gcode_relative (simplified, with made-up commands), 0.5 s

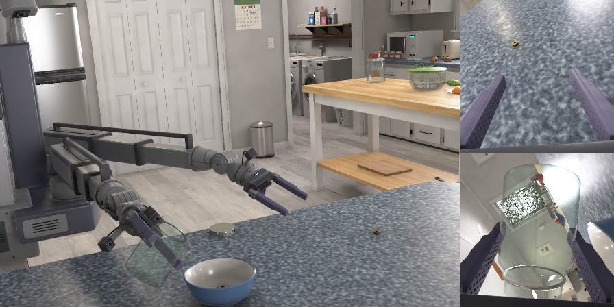R 125 -964 1040, 10 -99 -11, 55 15 -82, 77. L 550 -697 978, 46 -80 -38, -89 -42 -19, 80. Camera -114 -1927 1451, 36 90 -23, 92 -39 -7

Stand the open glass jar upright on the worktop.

T1 G91 G1 X-28.6 Y28.6 Z-19.3 A11.6 B-36.9 C-11.9 S67.0
